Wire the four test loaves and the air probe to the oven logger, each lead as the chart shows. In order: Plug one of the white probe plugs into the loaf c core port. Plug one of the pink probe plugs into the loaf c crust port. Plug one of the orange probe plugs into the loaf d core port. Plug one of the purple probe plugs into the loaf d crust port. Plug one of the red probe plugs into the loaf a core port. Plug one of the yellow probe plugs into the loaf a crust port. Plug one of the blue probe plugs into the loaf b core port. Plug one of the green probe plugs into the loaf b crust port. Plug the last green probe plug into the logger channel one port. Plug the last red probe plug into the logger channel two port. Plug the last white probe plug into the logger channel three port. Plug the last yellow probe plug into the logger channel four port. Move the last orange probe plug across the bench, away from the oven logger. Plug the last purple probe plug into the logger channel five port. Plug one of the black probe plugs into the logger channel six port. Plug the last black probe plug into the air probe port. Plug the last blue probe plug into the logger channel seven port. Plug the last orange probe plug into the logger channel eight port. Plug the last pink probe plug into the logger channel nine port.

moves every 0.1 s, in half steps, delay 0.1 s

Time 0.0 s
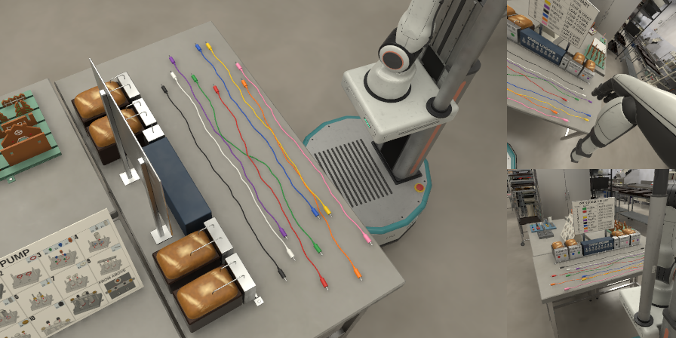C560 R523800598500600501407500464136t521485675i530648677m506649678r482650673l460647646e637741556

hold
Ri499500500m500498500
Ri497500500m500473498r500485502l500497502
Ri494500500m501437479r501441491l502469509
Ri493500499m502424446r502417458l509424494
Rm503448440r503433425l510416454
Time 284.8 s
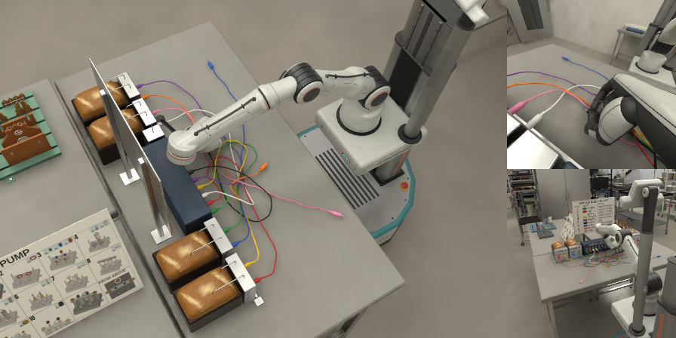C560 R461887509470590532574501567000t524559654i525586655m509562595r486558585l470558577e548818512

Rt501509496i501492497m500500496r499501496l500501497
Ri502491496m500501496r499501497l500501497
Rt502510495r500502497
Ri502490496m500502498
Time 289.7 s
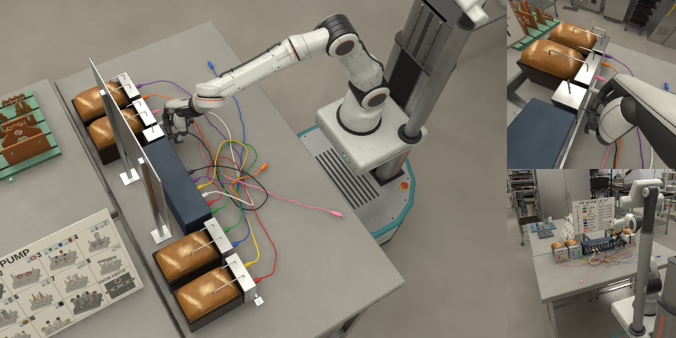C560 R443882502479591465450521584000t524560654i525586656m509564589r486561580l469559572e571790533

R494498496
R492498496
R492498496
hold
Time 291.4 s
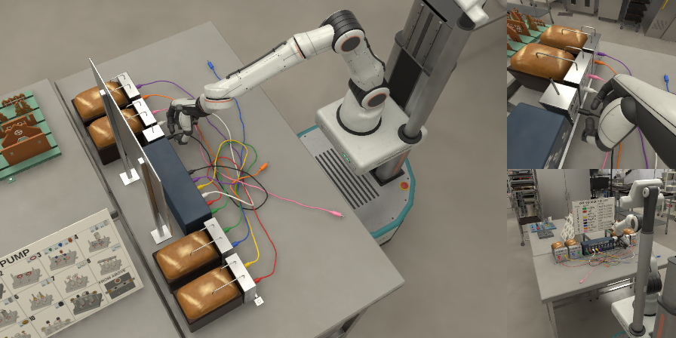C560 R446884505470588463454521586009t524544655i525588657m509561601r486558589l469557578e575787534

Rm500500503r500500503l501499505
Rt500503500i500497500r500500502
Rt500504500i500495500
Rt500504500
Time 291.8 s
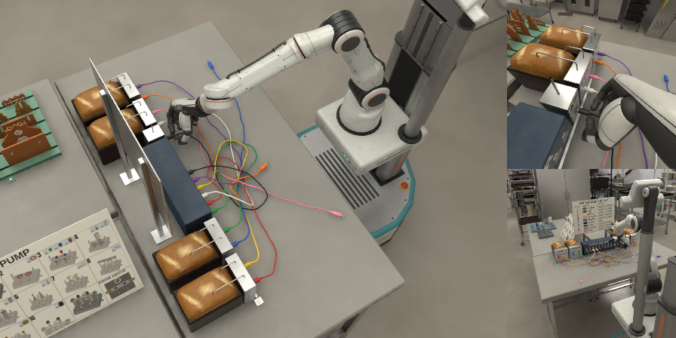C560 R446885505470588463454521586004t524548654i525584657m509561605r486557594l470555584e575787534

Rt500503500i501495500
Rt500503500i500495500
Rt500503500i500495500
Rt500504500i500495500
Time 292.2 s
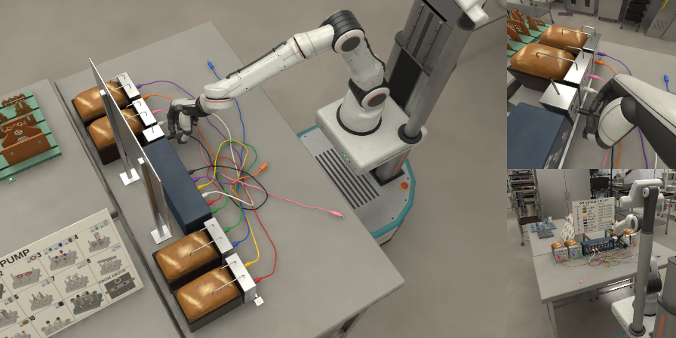C560 R446884505470588463454521586000t524551655i526579657m509561605r486557594l470555584e575787534

Rt501501499i501497498
Rt501502498i501497497m500501497r500500497l500501498
R500498500t501504498i501495497m500500496r500500496l500501497
R496496498m500500496r500500496l501501497
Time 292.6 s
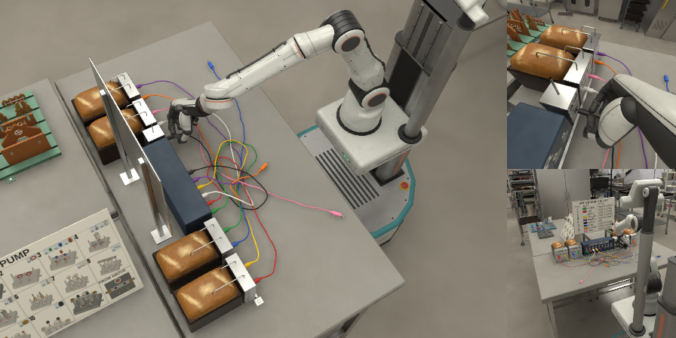C560 R446885505470588463454521586000t524552654i526577656m509562602r486557591l469556582e575787534

R494496496m500500497r500501497l501500498
R492496494
R488496492l500500499
R486496490
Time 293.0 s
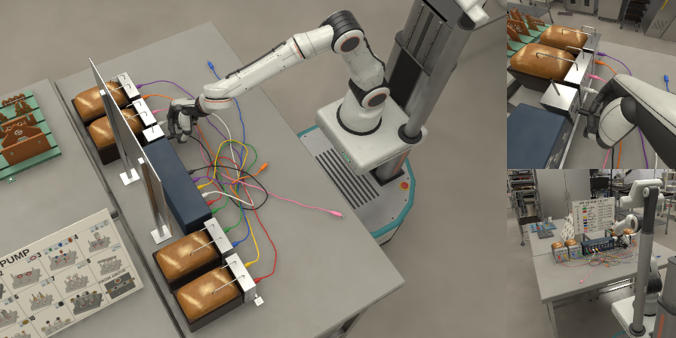C560 R445884505471588463455522586000t523552654i526577656m509562600r486558588l470556580e574788534

R486496488i501496499
R488498490t505505498
R494500496
R500500498
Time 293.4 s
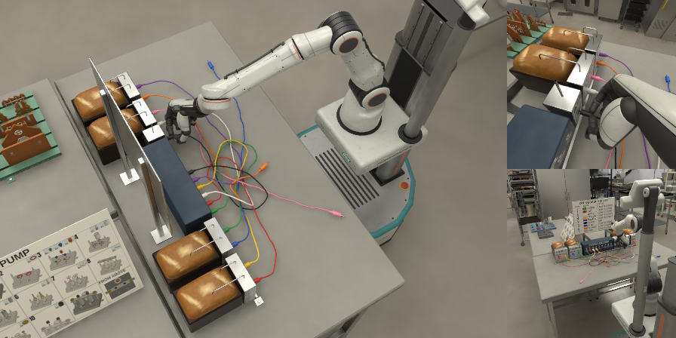C560 R444884504470588462454521586000t520552654i527577656m509562600r486558588l470556580e574788534

R504498500
R506498502
Rt505507498i500495498m500500498r499500499l500500499
hold
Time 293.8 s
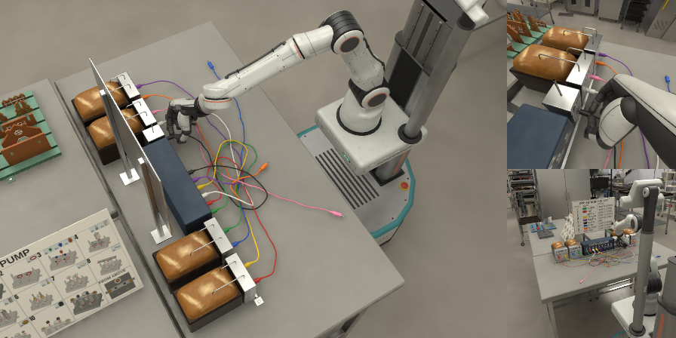C560 R445884504470588462454521586000t523552655i526577657m509562599r486558588l470556580e575787534

Rt504508497i501494498r500501498l500500499
hold
Rt504509496i501493497m500500498r500501498l501501498
hold
Rt504511495i501492496m500500498r500500498
R496500496
R492500494i502492496m499501498l500500499
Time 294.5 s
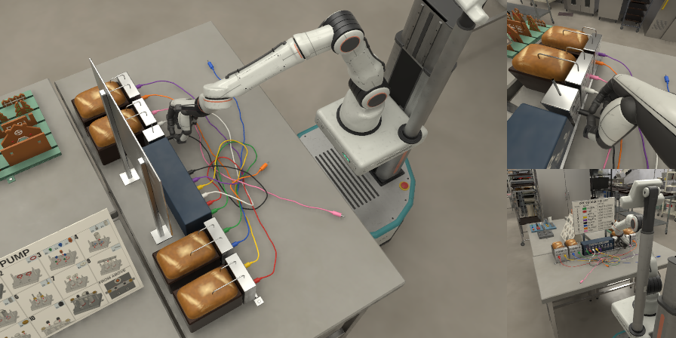C560 R445884504470588462454521586000t523552655i526577657m510562596r486559585l470557577e575788534

R490498492t505512494i502491495r499501498l500501498
R490498488
R488496490t503513494i502489494m500500498
R486494492
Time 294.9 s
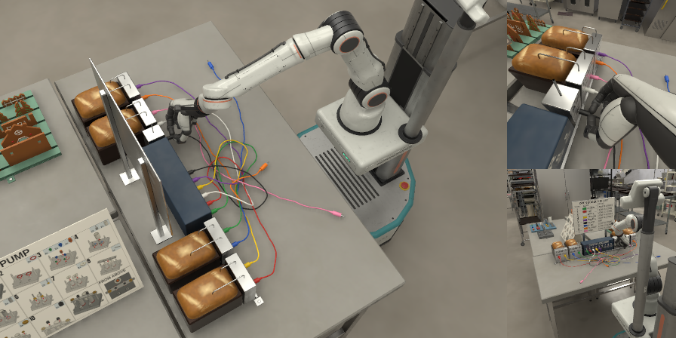C560 R445884504470588463454522586000t523552654i527577656m509563594r485560583l469558575e574788534

R484498494t504513494i502487494m500500498r500501498l501500499
R488502496500500500500
R492504494t504515493i502486493m500501498r500501498l500500498
R494504492
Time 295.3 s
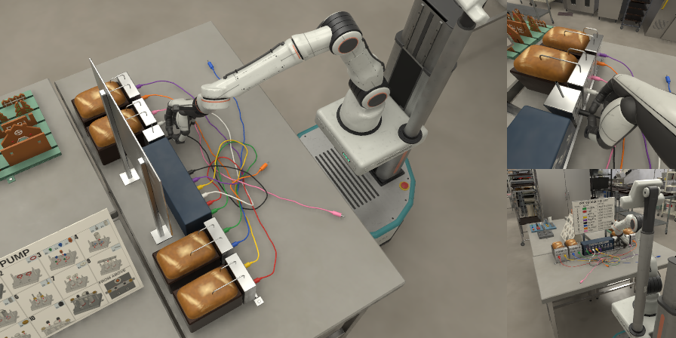C560 R443884504470588462454522586000t522552655i526577656m509563592r486560581l469558574e574788534

hold
R494500492
R500500496
R504500500
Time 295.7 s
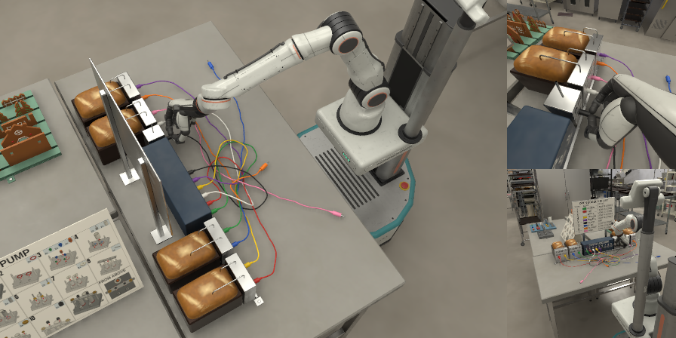C560 R444884504470587462454522586000t522552655i526577656m509564590r486561580l469558573e574788534

R506500502
R508500502t504516492i503486492m500500499r500501499l501501499
R508500502
R506500502
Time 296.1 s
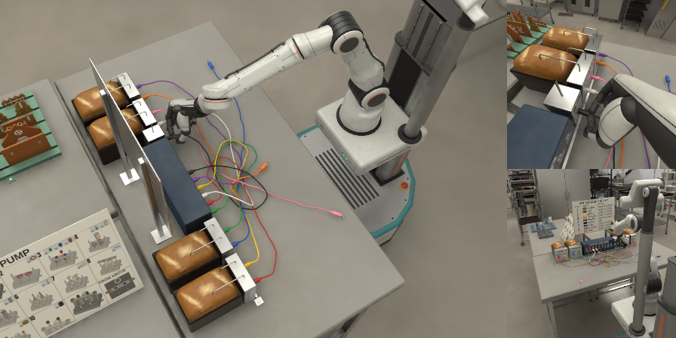C560 R444884504470588462454521586000t524553655i527577656m509564589r486561580l469559572e575788534

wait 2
Rt502514493i502488493m500500501r500499500l500500501
Rt501505496i500497496m500498507r500500504l501499502
Rt500495500i499508499m500497511r500495508l501497506
Rt499492501i498512500m500500509r500498507l501497510
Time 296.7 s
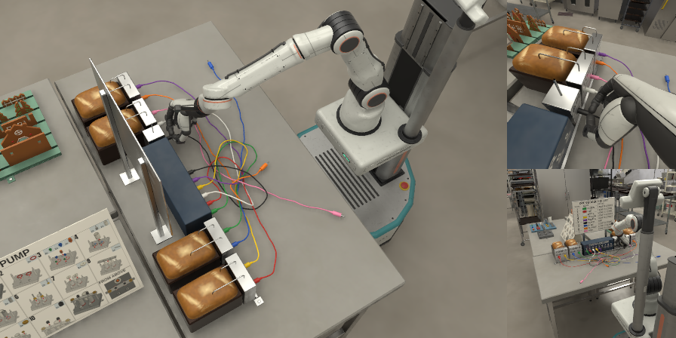C560 R445884504470588462454522586000t525553654i527578655m509562596r486559584l469558575e575788534

Rt499490502i498512502m500501506
R500498502t500495500i499505501m500500503r500500503l501499505
Rt500499499m500500503r500500503
Rm500500503r500500503l500500502
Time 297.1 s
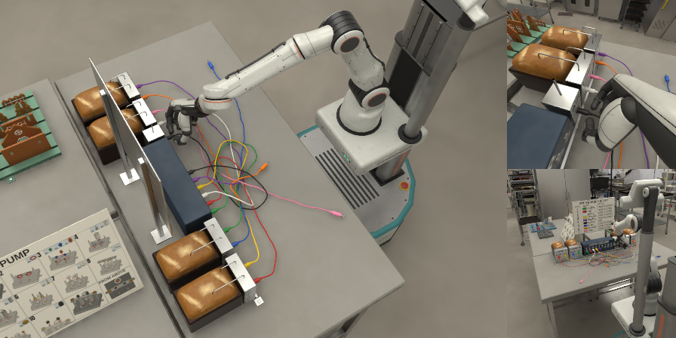C560 R445884504470588462454521586010t524544655i525589656m509562603r486558590l470555584e575788534

Ri499500500m500500503r500500503l500500501
hold
Rr500499502
hold
Ri500499500
hold
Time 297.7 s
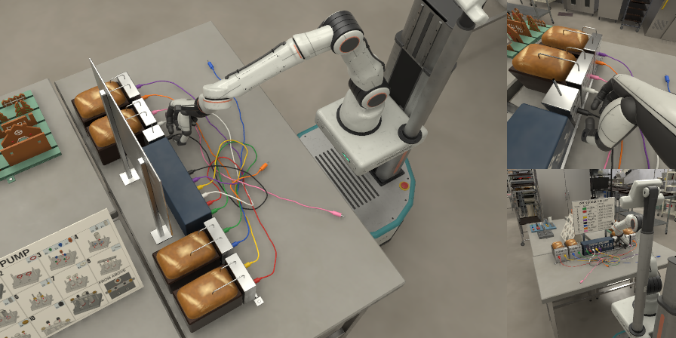C560 R445884504470588462454521586009t524544655i525588656m509562605r486557594l470555585e575788534

hold
R506480508
R510464520500502500500
R519458540502508500500
R523466556502516498500
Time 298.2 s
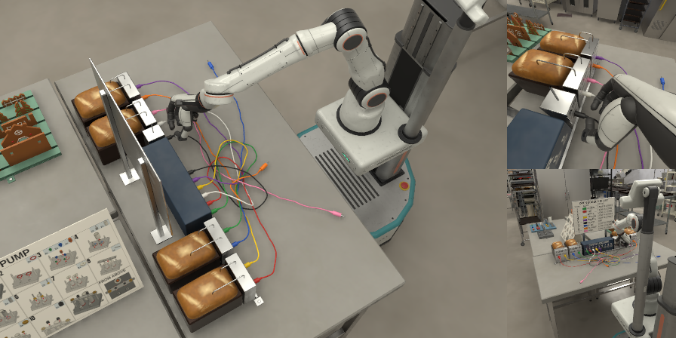C560 R447877510469588464458521588009t524544655i525588656m509562605r486557594l470555585e578786536

R525478564504526498500
R525494564506532498500
R523502560506534498500
R521502558506536498500
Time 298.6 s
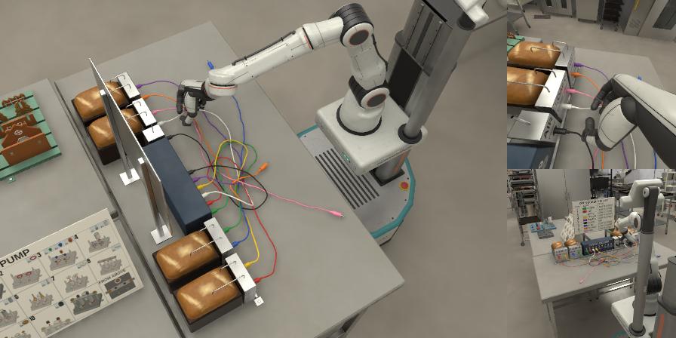C560 R452876525462589475480518596009t524544655i525588656m509562605r486557594l470555585e582784538

R519504552506536498500
R517506548506536498500
R517506546506534498500
R517506546506534498500
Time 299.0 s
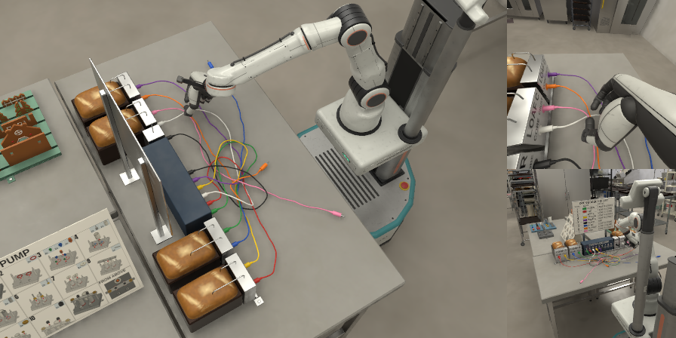C560 R455877534459590487503516599009t524544655i525588656m509562605r486557594l470555585e580785538

R515506544506536496500
R515504544506536496500
R513504542506536498500
R515506544506536498500
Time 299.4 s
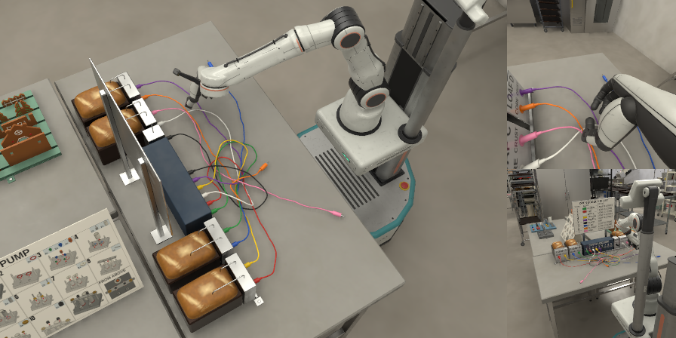C560 R458878545458591501530512595009t524544655i525588656m509562605r486557594l470555585e575787537

R515506542506534498500
R513504542506536498500
R513506544506536498500
R513506546506534498500
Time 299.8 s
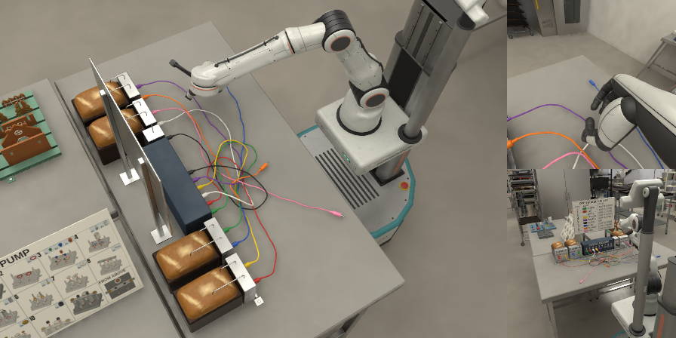C560 R462879556463591517557508582009t524544655i525588656m509562605r486557594l470555585e568791537

R513504546506534498500
R515504546506536498500
R515506550506536498500
R515506554504534498500
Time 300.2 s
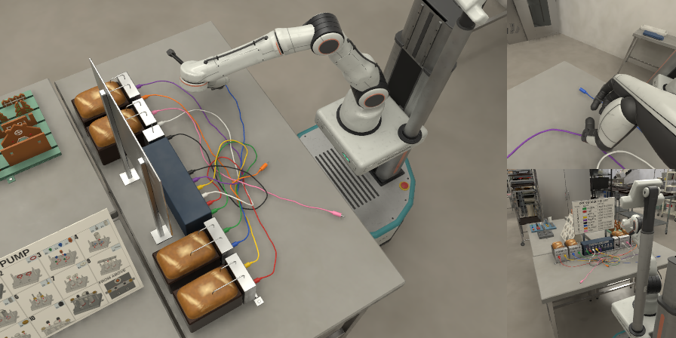C560 R465880566469591528575504567009t524544655i525588656m509562605r486557594l470555585e561795539

R515506558504534498500
R517508560506534498500
R517514564506530498500
R517518560504526498500
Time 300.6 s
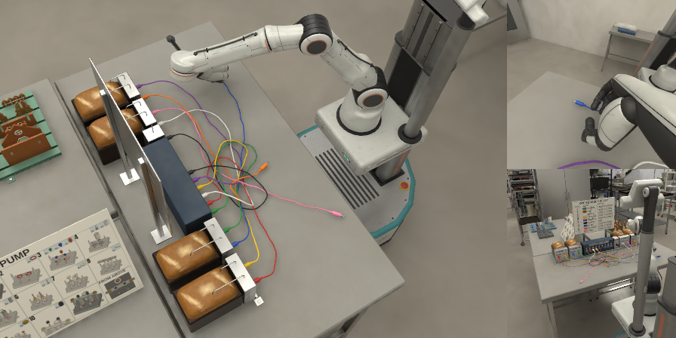C560 R469883581480590538590501544009t524544655i525588656m509562605r486557594l470555585e555800543

R515524544504516498500
R508526522502506500500
R506516508
hold
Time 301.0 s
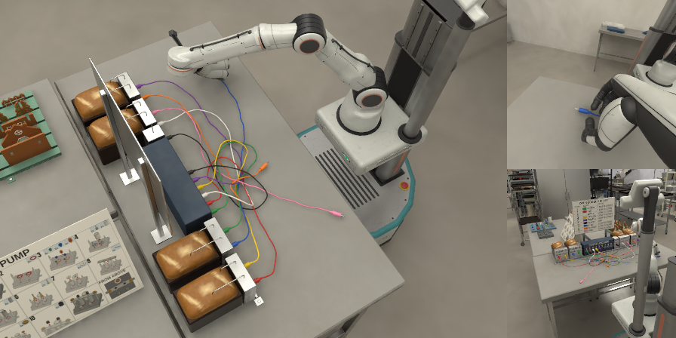C560 R471888586482590540592500539009t524544655i525588656m509562605r486557594l470555585e552802546

hold
hold
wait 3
R502498498
hold
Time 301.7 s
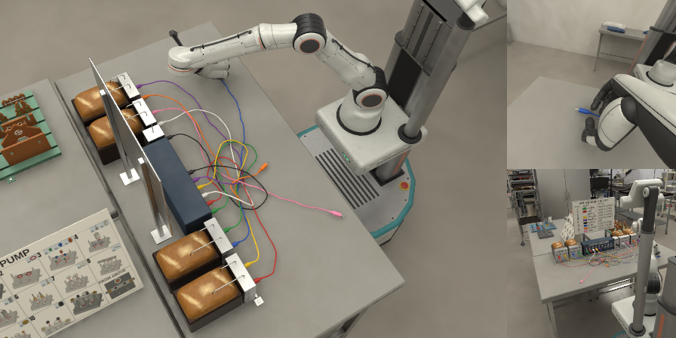C560 R471888586482590540592501539009t524544655i525588656m509562605r486557594l470555585e552802546

hold
hold
R506504516500496500500
R511512532500490500500
R513522534500490500500
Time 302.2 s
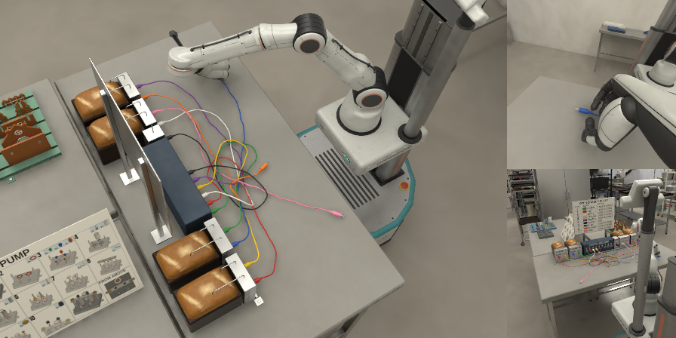C560 R471889589481590540590500543009t524544655i525588656m509562605r486557594l470555585e553801547

R511526528500492500500
R506528516
R504526506
R502516500
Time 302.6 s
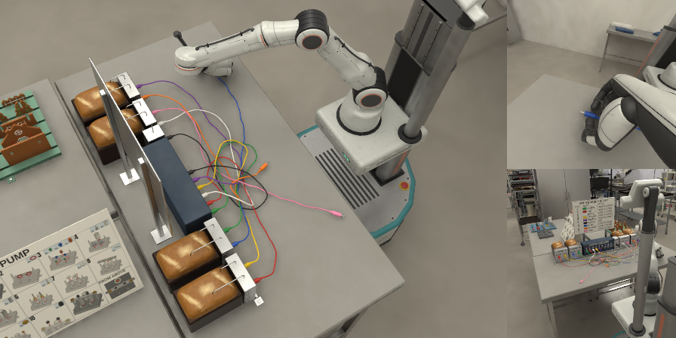C560 R473896593480590539589500546009t524545654i525588656m509562605r486557594l470555585e554801548

R502504500
Ri500501501
hold
Rt500502501i500498501
Rt500504501i500496501
hold
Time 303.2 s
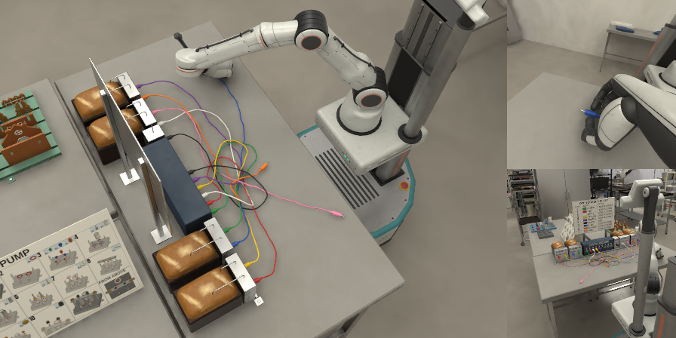C560 R473896593480590539589500546005t525548654i525585656m509562605r486557594l470555585e554801548

Rt499504500i500495500
Ri500495500
Rt499503500
Rt499498500i500500501
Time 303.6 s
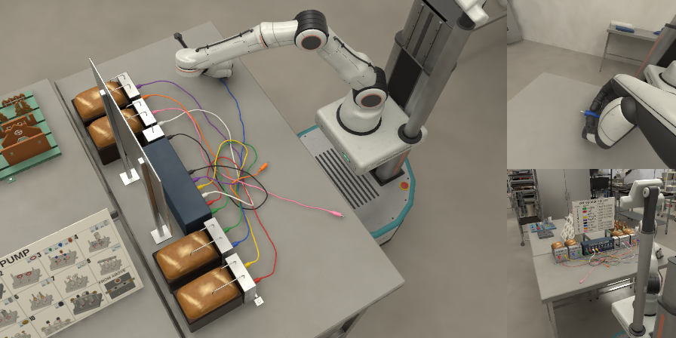C560 R473896593479590539589500546000t525550654i526581657m509562605r486557594l470555585e554801548

Rt500503498i501496498m500500498r500500498l501500498
Rt501509496i502490495m500499495r500500496l501500496
Rt501514494i502487493r500500496
R502500500m500500495r500500496l501501496
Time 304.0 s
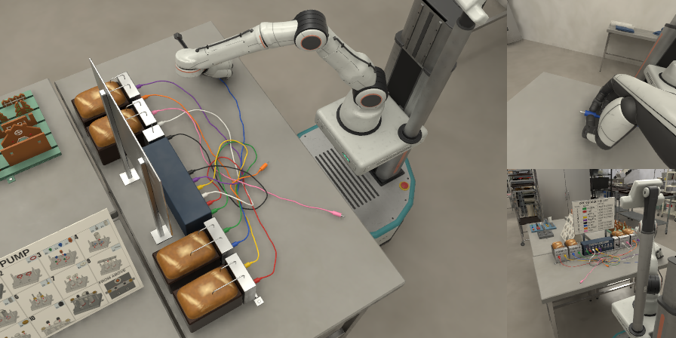C560 R472896593480590539589500546000t525551653i526579655m509561601r486557589l470555581e553801548

R502490500t501514494i503487494m500500495r500500496l501501496
R502476500i502488494m500500496r500501496
R502456496500498502500t501513495i502489495m500500496r500501496l500501497
R504440488498494502500t501508497i501493497m500500496r499501496l500501497
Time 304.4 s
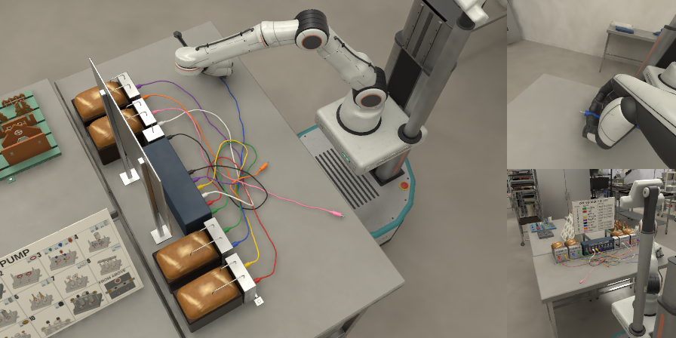C560 R472889592478590538588501547000t525552654i526578656m509561595r486558584l470557576e555799548

R507438462496486502500t501506498i501495498m500500496r499501496l500501497
R509448436494476502500t501507497i501494497m500501496r499501497l500501497
R510466418492470504500t501509496i501492496r500502498
R512484412492468506500t501511495i501491495m500502498r500502498l500501498
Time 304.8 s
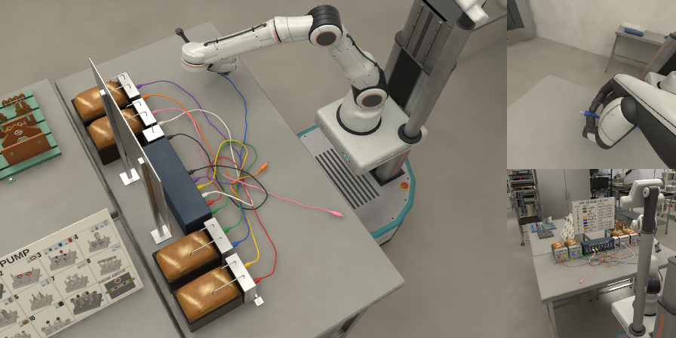C560 R474880577470591529578506563000t525552654i526579656m509562590r486559581l469558573e566791544

R512496414490466506500t502512494i502489494l500501499
R510498418488464504500t502514493i503488493r499502499
R509498426488464504500i503487493m500501499
R509496428488464504500t502516493i502486493
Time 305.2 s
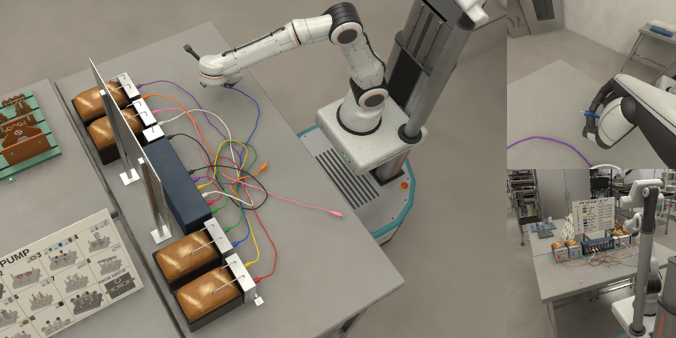C560 R475880561461591515560513579000t525552654i528579656m509564589r485561580l469559572e578785541

R509496432488466504500
R509498434488466506500
R507498434488464506500
R507498436488464504500
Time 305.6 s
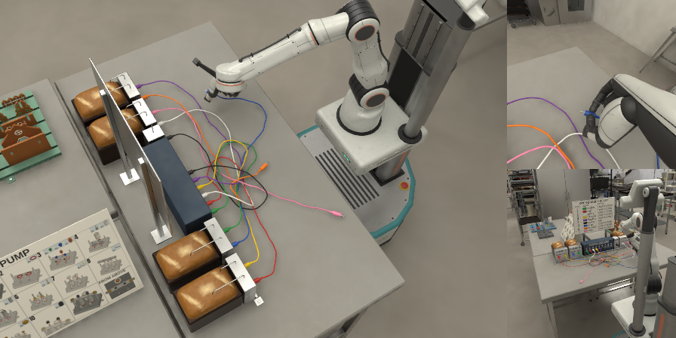C560 R476880544456590497537521591000t525553655i526579657m509564589r485561580l469559572e589781541

R507498436488464504500
R507498436488464506500
R507498434488464506500
R505498434488464506500
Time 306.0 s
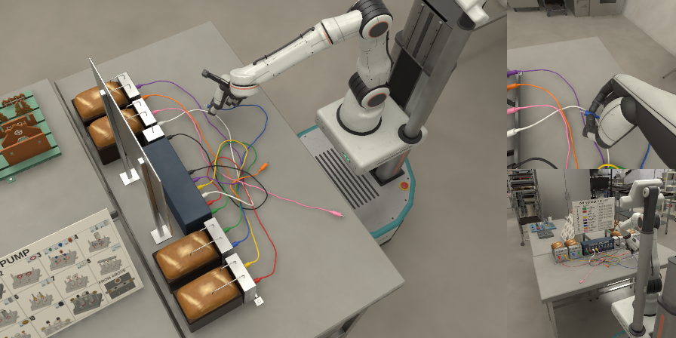C560 R477880528456587478510529595000t525553655i526579657m509564589r485561580l469559572e597779542

R503498434488464504500
R505498432488464504500
R505498426488464506500
R504498420488464506500
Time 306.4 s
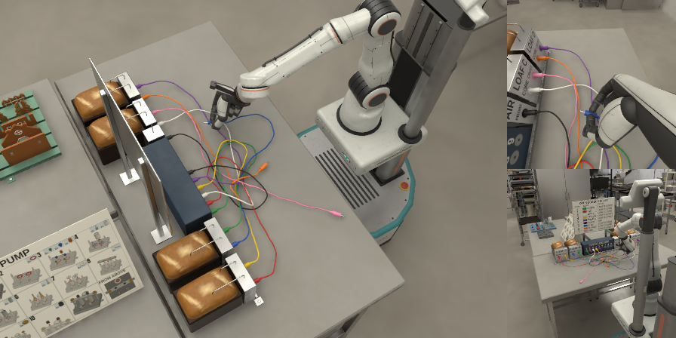C560 R478880511461583460483536592000t525553655i526579657m509564589r485561580l469559572e601778543

R500500416488466504500
R498502412488466504500
R490504418490470504500
R483508428492476504500
